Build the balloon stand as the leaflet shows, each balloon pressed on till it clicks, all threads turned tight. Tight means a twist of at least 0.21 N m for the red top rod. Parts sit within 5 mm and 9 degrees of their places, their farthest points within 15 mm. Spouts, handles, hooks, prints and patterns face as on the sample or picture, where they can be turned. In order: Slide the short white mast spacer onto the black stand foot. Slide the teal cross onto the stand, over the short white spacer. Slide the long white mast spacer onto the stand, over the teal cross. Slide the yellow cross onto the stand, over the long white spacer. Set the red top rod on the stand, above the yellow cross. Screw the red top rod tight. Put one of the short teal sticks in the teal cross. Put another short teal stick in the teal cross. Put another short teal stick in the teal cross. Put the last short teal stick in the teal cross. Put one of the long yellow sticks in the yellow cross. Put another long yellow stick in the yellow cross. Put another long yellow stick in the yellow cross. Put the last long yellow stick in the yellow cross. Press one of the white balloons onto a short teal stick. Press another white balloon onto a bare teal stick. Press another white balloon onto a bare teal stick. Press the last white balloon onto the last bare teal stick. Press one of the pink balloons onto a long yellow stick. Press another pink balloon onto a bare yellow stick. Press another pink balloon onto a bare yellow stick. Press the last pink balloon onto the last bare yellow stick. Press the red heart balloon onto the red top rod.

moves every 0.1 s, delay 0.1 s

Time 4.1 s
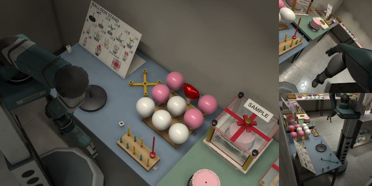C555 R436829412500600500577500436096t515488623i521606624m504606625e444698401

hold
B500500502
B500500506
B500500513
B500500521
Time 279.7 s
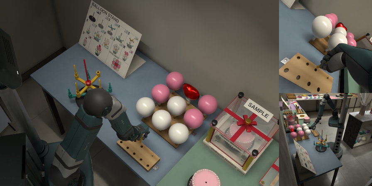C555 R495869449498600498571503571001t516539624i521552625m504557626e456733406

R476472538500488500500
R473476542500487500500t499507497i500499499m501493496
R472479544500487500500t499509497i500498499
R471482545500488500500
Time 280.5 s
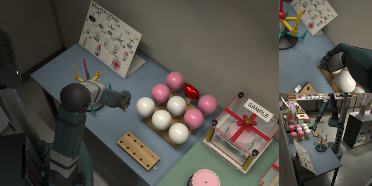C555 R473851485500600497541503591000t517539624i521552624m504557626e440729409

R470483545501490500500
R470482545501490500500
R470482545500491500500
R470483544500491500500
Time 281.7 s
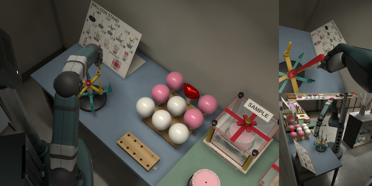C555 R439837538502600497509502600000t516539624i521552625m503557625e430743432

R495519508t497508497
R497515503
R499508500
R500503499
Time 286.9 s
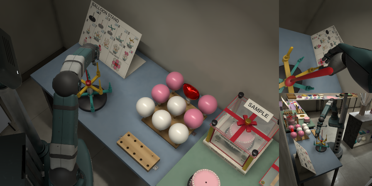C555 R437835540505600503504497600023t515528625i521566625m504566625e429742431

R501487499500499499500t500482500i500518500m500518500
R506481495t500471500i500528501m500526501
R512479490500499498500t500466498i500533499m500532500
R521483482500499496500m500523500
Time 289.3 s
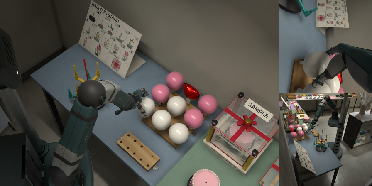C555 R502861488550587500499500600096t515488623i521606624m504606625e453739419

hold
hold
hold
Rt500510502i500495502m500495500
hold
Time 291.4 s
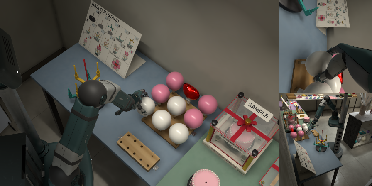C555 R502859488550587500499500600084t515499625i521600626m504598625e453738418

R496472499t501512501i499493502m500495501
R488466499500498500500
R479462497500496500500
R468463495500495500500
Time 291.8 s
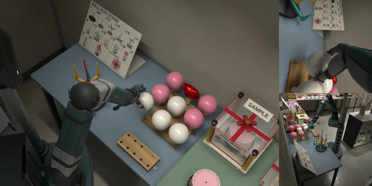C555 R497845487550586502496500600083t515500625i521599626m504596626e445730409

R460466494500493500500
R455470494499492500500
R451473494499491501500
R449476494500490501500
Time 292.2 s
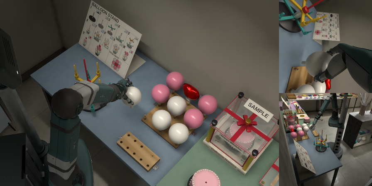C555 R476830485549586509483500599082t515500625i521598627m504596626e434723396

R449477494500490501500
R449477496500489501500
R448476499500488501500
R448476503500488501500
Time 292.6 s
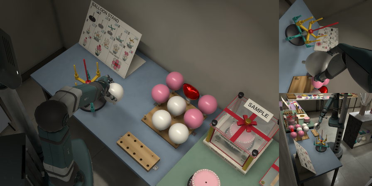C555 R457822483548586516469500595081t515500625i521598627m504596626e426720382

R449476507500487501500
R450476512500487501500
R451476518500488501500
R453478525499489501500
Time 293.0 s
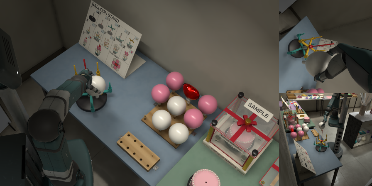C555 R437811488544587524453500588081t516501625i521598627m504596626e424719376

R454480530499489501500
R455484533500490500500
R455489534501490500500
R456498532500491501500t499511501i501495501
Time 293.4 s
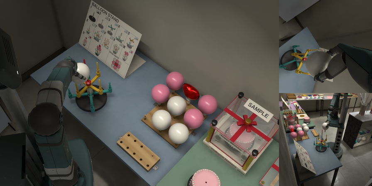C555 R419804501540587530440500580081t516501625i521598627m504596626e423720384

R459507531500492501500
R465519526500494501500
R470528521501495501500
R477539517501496500500t502513501i499497500m499499500
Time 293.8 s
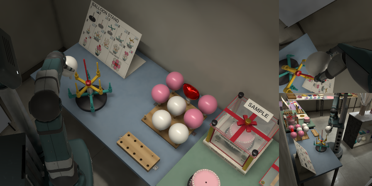C555 R405811513537587533433500574081t514500625i522596627m504595626e419723399

R483548512501497500500
R489549507
R494544503500499500500
R497532501
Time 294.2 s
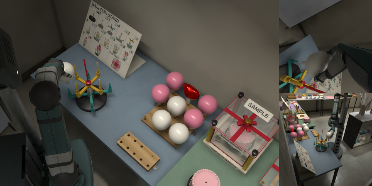C555 R400830517536587534431500572082t515499625i521597627m503595626e416729412

R498520500
R499509499
hold
hold
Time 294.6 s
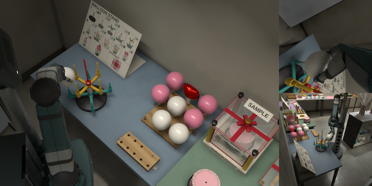C555 R399836517536587534431500572085t515497624i521598626m503596626e415730415

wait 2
R499500499t500516501i500497500m501498500
R498502499
R499504499
R500505500500500500500
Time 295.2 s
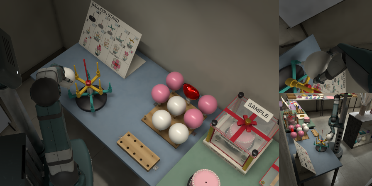C555 R399837516535587534430500572088t514495624i522599626m503597626e415731415

R500505500
R500506500
R500506499
R500506500
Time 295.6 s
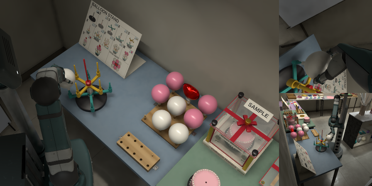C555 R399839516535587534431500572089t514495624i522600626m503597626e415732417

hold
Rt502518502i498495501m501497500
hold
hold
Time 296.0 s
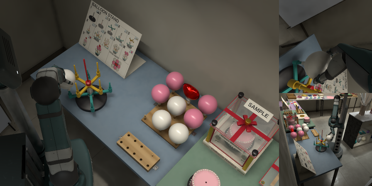C555 R399840516535587534430500572089t515494624i521600626m503597626e415732417

R500503499t501523501i498493501m502496500
R500506499t502535500i498485502m502492500
R500507500t502543497i499479502m501489499
R500507500i499479502
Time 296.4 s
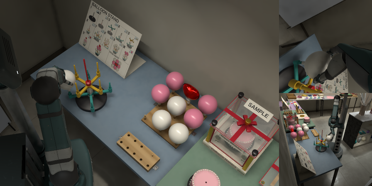C555 R399842516535587534430500572088t514495624i521600626m504597626e415733418

R500507500i499479502
R500510499t504542498i499479502
R501512500
R501514499t505541498i500476502m501488500
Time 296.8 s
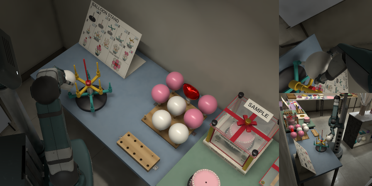C555 R398843517535587535431499572088t511495624i520600626m503597625e414733419

R501516499
R501518499
R502518499
R502518499
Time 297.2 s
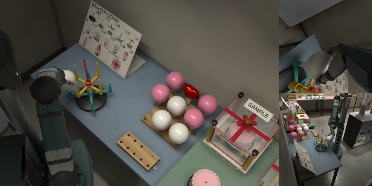C555 R398843517535587536431498572088t507496623i520600626m502597626e414733420

hold
hold
R503512499t507531501i500482503m501491500
R503506499t503510501i500494501m501497500
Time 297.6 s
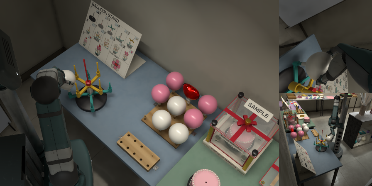C555 R398843517535587536431498572088t506496623i520600626m502597626e414733419

R503500499t500499500i500501500m500501500
R503495499t499497500i500502500m500503500
R503491500t498496499m500505500
R502487500t504494499i501503499m501508500
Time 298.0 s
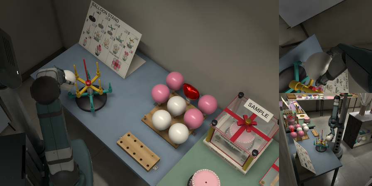C555 R399841516535587534430500572093t506492623i520600626m502601626e415732418

R501482500t507495500i501505499m501506500
R500478500m501503500
R500481500t504500501
R500487500t503501501m501500500
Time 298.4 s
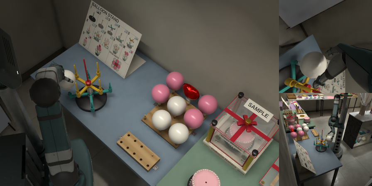C555 R399833516535587534430500572096t513487623i521605624m503606626e416729413

R501494500i500501500
hold
hold
hold
hold
